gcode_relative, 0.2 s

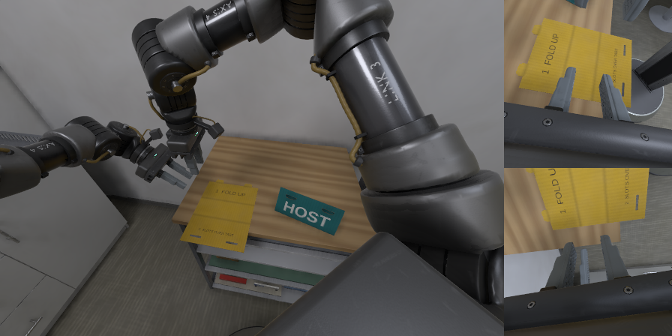R 534 -120 203, 6 -5 -100, -78 62 -8, 33. L 569 -81 134, -54 -58 -61, -73 68 0, 32. Base. Head -32 42. Camera 121 -44 539, 63 -39 -67, -53 -85 0

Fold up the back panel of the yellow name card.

T1 G91 G1 X12.3 Y-20.4 Z-9.1 A0.9 B-1.8 C-21.0 S21.9
T2 G91 G1 X0.2 Y0.1 Z-8.5 A0.0 B-0.1 C-0.3 S22.4
